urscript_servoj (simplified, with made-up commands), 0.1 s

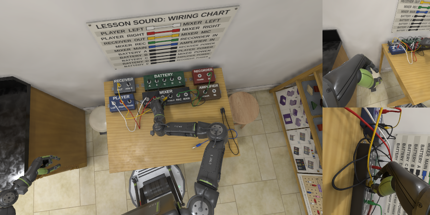R joints 72 45 -105 103 4 -73 45, 562 -278 895, 37 -69 -62, 90 44 4, 5, tips 15 33 124, 16 62 126, 6 44 74, -10 40 66, -21 39 59. L joints 26 87 -32 101 125 -48 -2, 437 344 1033, -12 -60 -79, -98 18 1, 6, tips 15 -31 125, 16 -62 125, 6 -44 75, -10 -40 66, -21 -39 59. Torso joints 467. Base. Camera 314 -173 1965, 20 -8 -98, -38 -93 0
right: servoj([1.2541, 0.7880, -1.8274, 1.7990, 0.0682, -1.2764, 0.7916])
right: rq_move(241)
right: set_thumb([0.015, 0.033, 0.124])
right: set_index([0.016, 0.062, 0.126])
right: set_middle([0.006, 0.044, 0.074])
right: set_ring([-0.010, 0.040, 0.066])
right: set_little([-0.021, 0.039, 0.059])
left: servoj([0.4625, 1.5119, -0.5614, 1.7568, 2.1840, -0.8406, -0.0319])
left: rq_move(238)
left: set_thumb([0.015, -0.031, 0.125])
left: set_index([0.016, -0.062, 0.125])
left: set_middle([0.006, -0.044, 0.075])
left: set_ring([-0.010, -0.040, 0.066])
left: set_little([-0.021, -0.039, 0.059])
set_torso([0.467])
set_base([0.000, 0.000, 0.0000])

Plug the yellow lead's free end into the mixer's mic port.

right: servoj([1.2343, 0.7789, -1.8295, 1.7806, 0.0491, -1.2686, 0.8047])
right: set_thumb([0.016, 0.033, 0.124])
right: set_little([-0.022, 0.039, 0.059])
left: set_index([0.015, -0.062, 0.125])
left: set_ring([-0.010, -0.040, 0.067])
set_base([0.000, 0.000, 0.0001])
